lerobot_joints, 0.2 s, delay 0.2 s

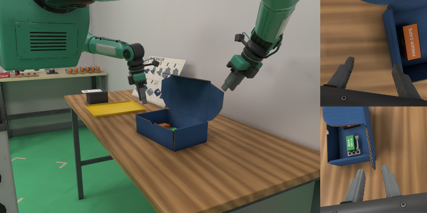R joints 94 47 -113 89 130 -55 -68, 616 -199 225, -10 56 -82, 100 6 -8, 30. L joints 61 48 -86 119 57 -77 53, 486 174 126, 16 -7 -98, -35 -94 1, 67. Torso joints 755. Base. Camera -101 -846 392, 54 81 -25, 83 -55 0
{"right_j1.pos": 93.8, "right_j2.pos": 46.7, "right_j3.pos": -113.4, "right_j4.pos": 88.9, "right_j5.pos": 129.6, "right_j6.pos": -55.4, "right_j7.pos": -68.3, "right_grip.pos": 27, "left_j1.pos": 60.8, "left_j2.pos": 47.7, "left_j3.pos": -85.9, "left_j4.pos": 119.1, "left_j5.pos": 56.6, "left_j6.pos": -77.5, "left_j7.pos": 52.8, "left_grip.pos": 61, "t1.pos": 755.2, "forward.pos": 0.0, "left.pos": 0.0, "turn_left.pos": 0.0}

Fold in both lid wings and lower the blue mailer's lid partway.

{"right_j1.pos": 93.7, "right_j2.pos": 46.7, "right_j3.pos": -113.4, "right_j4.pos": 88.8, "right_j5.pos": 129.5, "right_j6.pos": -55.3, "right_j7.pos": -68.4, "right_grip.pos": 27, "left_j1.pos": 64.1, "left_j2.pos": 55.4, "left_j3.pos": -84.9, "left_j4.pos": 117.7, "left_j5.pos": 66.1, "left_j6.pos": -68.0, "left_j7.pos": 27.3, "left_grip.pos": 53, "t1.pos": 756.3, "forward.pos": 0.0, "left.pos": 0.0, "turn_left.pos": 0.0}
